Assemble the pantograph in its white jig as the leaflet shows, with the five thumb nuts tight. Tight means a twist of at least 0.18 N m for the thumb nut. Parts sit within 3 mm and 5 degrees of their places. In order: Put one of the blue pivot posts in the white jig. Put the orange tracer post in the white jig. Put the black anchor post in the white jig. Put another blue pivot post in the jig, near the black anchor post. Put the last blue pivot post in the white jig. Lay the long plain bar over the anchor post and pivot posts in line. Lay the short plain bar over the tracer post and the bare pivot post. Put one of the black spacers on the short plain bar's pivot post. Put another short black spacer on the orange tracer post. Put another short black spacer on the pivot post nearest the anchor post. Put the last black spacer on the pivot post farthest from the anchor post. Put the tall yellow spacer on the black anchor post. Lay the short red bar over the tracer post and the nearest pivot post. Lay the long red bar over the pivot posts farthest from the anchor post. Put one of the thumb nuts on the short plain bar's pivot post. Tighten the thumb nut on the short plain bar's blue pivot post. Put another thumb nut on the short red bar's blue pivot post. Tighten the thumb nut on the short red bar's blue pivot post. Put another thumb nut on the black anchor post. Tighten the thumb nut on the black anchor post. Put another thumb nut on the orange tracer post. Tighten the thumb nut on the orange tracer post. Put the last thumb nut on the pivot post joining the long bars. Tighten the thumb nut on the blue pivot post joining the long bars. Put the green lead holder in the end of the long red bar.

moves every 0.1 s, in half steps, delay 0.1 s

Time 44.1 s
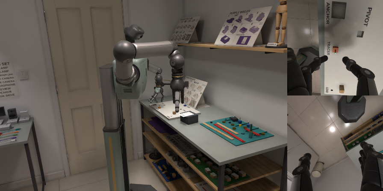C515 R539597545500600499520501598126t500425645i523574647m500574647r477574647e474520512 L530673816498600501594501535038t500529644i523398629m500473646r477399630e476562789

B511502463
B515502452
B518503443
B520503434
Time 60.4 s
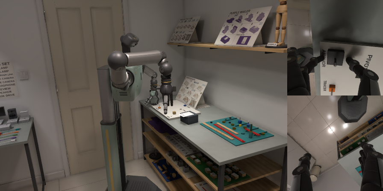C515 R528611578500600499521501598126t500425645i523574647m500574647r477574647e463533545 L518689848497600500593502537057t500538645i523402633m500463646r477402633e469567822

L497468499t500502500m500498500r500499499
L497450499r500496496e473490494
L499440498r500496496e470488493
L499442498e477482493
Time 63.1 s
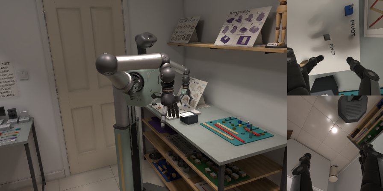C515 R524611524500600499550501587126t500425645i523574647m500574647r477574647e453533515 L598673784498600501600502506061t500540645i523398629m500462646r477402633e532562779

B558465437
B555468441
L494498502499500498500 B551471445
B546473450
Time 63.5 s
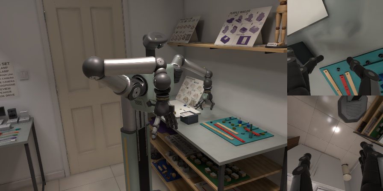C515 R513611490500600500567500574126t500425645i523574647m500574647r477574647e440533494 L638673730498600502599502486061t500540645i523398629m500462646r477402633e576562734

B540477457
B532482466
B524487474
B517491482
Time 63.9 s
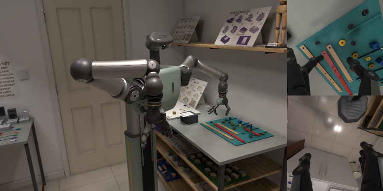C515 R503611473500600500574500567126t500425645i523574647m500574647r477574647e431534486 L654673697498600502597502475061t500540645i523398629m500462646r477402633e593562708

B508496492
hold
hold
hold
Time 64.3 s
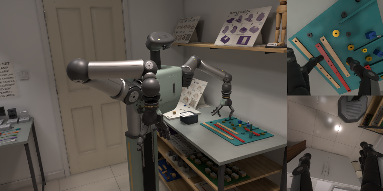C515 R502611472500600500575501566126t500425645i523574647m500574647r477574647e430533484 L656673694499600502596502474061t500540645i523398629m500462646r477402633e595562705

hold
hold
hold
hold
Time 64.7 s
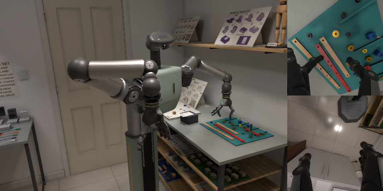C515 R502611471499600500575501566126t500425645i523574647m500574647r477574647e431533484 L657673693499600502596502474061t500540645i523398629m500462646r477402633e595563705

hold
L522486495500504500500t500499500m500501500
L547476484500510500500t500496500m500504500
R499500498 L570482477500516500500t500492500m500508500
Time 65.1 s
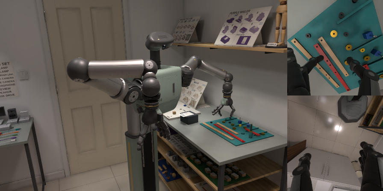C515 R502611472500600500575501566126t500425645i523574647m500574647r477574647e431533484 L660671693499600501596502472061t500540645i523398629m500462646r477402633e597562704

L582490475499518498500t500489500m500511500
L588496473499518498500t500498500m500501500
L586498474500518500500t500494499i500501501m500509498r500497497
L586502474499520498500t500499500i500500499m500501500r500495496
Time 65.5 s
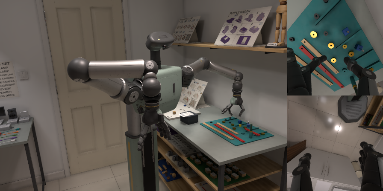C515 R503611471499600500575501566126t500425645i523574647m500574647r477574647e431533484 L680670687499600501591502458046t500533645i523398629m500469646r477402633e615567694

L584506474501518497500t500496500m500504500
L575516477501516497500t500496501m500502501
L561526480499514498500i500498498
L537530490t500493498i500498498m500512497r500500499
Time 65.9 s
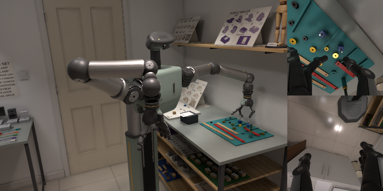C515 R503611471499600500575501566126t500425645i523574647m500574647r477574647e431533484 L697674682499600500584501446038t500529645i523401633m500474646r477399630e628576681

L513530496502502499500t500499500i500496496m500501500r500499499
L500518500t500496499i500496497m500505499
Lt500501501m500496502r500496496
L498496501m500497501
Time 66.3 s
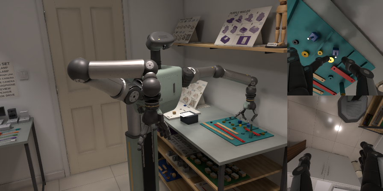C515 R502611472499600500575501566126t500425645i523574647m500574647r477574647e430533484 L699678681499600501584501446030t500525644i523399631m500478646r477400632e631579678

Li500498498
L498500501r500497498
L497520499499500498500
L497538499r500497497
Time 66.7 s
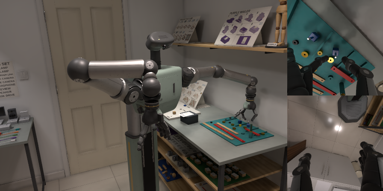C515 R502611472499600500575501566126t500425645i523574647m500574647r477574647e431533484 L699680681500600501584501446034t500527645i523398629m500475647r477399630e631579678

L497544499
L498536501r500499499
L498522501
L498506501
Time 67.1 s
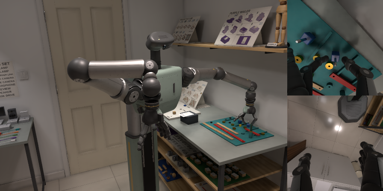C515 R503611472499600500575501566126t500425645i523574647m500574647r477574647e431533484 L699688681500600501584501446034t500527645i523398629m500475647r477397629e633582675

hold
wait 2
Lt500498500m500502500
Lt500495500m500505500
Lt500491500m500508500
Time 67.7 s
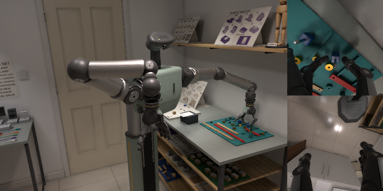C515 R502611472499600500575501566126t500425645i523574647m500574647r477574647e431533484 L699688681500600501584501446034t500527645i523398629m500475647r477397629e632582675

Lt500489500m500511500
Lt500496500m500503500
Lt500495498i500502502m500508497r500502502
Lt500489495i500506505m500519492r500506505
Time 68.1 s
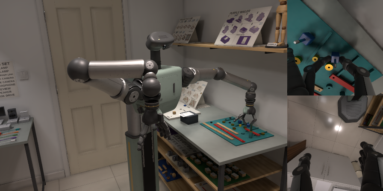C515 R502611472499600500575501566126t500425645i523574647m500574647r477574647e431533484 L699688681500600501584501446020t500519645i523398629m500482647r477397629e632582675

Lt500482492m500528486
Li500506505r500506505
L496484499t500482492i500506505m500527487r500506505
L496466499i500506505r500506505
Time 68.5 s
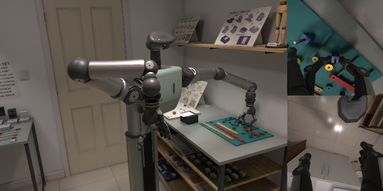C515 R503611472499600500575501566126t500425645i523574647m500574647r477574647e431533484 L699688681500600501584501446016t500518644i523403634m500484646r477403633e632582675

L498438501i500507505r500507505
L498416501r500507504
L496402501
L496406499i500503502r500505503
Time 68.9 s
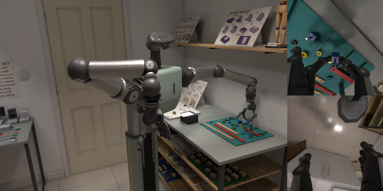C515 R502611472499600500575501566126t500425645i523574647m500574647r477574647e431533484 L699674681500600501584500446016t500518644i523411640m500484646r477412640e629576680

L496420499i500503502r500507504
L497440499500498500500
L497468499
L498488501500500500500
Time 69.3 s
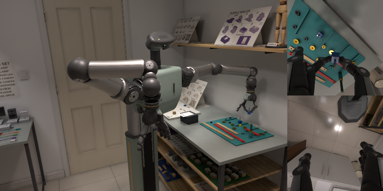C515 R502611472499600500575501566126t500425645i523574647m500574647r477574647e431533484 L699660680500600501584500446016t500518644i523413641m500484646r477417643e628574682

hold
hold
hold
B495502505
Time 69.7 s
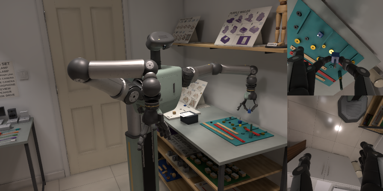C515 R503611472499600500575501566126t500425645i523574647m500574647r477574647e431533484 L699659681500600501584500446016t500518644i523414642m500484646r477419644e628574682

B487506515
Li500499499r500502500 B477511526
B467515536
Li500500499r500502501 B459519545
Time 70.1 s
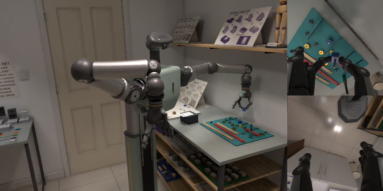C515 R509611480500600500571500571126t500425645i523574647m500574647r477574647e435534489 L690658703500600501588501452016t500518644i523414642m500484646r477421644e619574700

Li500502501r500501501 B451522554
Li500504502 B446524560
Li500506503 B443524563
B439526568
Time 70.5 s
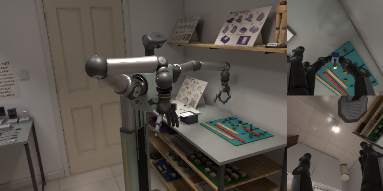C515 R520611504500600499559501581126t500425645i523574647m500574647r477574647e445534498 L666659751500600501594500466016t500518644i523416642m500484646r477422645e600574730

B438526569
Li500503501 B437526569
B441525565
B444524563
